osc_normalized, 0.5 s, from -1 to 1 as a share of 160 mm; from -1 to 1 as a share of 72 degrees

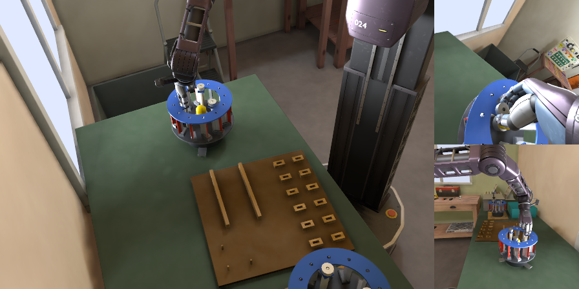R 483 -390 1033, 9 11 -99, -57 -81 -14, 17, tips 13 24 105, 20 54 106, 5 52 105, -9 36 47, -18 35 43. Base. Camera 1108 347 1853, -48 -48 -73, -63 77 -9

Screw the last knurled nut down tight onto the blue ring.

[-0.005, -0.001, 0.009, 0.000, 0.003, -0.088, 0.64, -0.032, -0.109, 0.032, 0.013, 0.080, 0.024, 0.000, 0.042, 0.013, 0.000, 0.000, 0.000, 0.000, 0.000, 0.000, 0.000, 0.000, 0.000]
